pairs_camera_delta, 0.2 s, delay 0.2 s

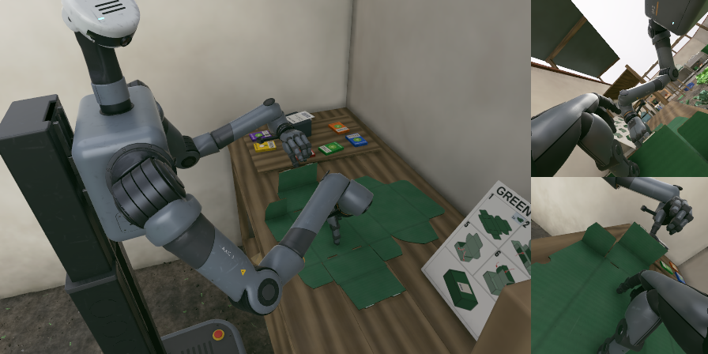R 193 156 1114, 6 80 60, -29 -56 78, 63, tips 17 -10 122, 28 95 126, 6 44 75, -13 40 66. L 114 -48 1181, 39 89 -23, -10 29 95, 70, tips 17 4 122, 29 -101 124, 6 -64 116, -13 -51 106. Base. Camera 1613, -6 -82 -57

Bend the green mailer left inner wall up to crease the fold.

R: position x=+1 y=+8 z=+4 rotation rx=-0.1 ry=-0.1 rz=+0.1 grip=-3 thumb thumb_x=-1 thumb_y=+2 thumb_z=+0 index index_x=+0 index_y=-2 index_z=+0 middle middle_x=+0 middle_y=+0 middle_z=+0 ring ring_x=+0 ring_y=+0 ring_z=+0 | L: position x=+2 y=+1 z=+1 rotation rx=-0.1 ry=+0.0 rz=+0.1 grip=+26 thumb thumb_x=+0 thumb_y=+10 thumb_z=+0 index index_x=+0 index_y=-5 index_z=+0 middle middle_x=+0 middle_y=-43 middle_z=+9 ring ring_x=-5 ring_y=-56 ring_z=+14 | base forward=+0 left=+0 turn_left=+0.0
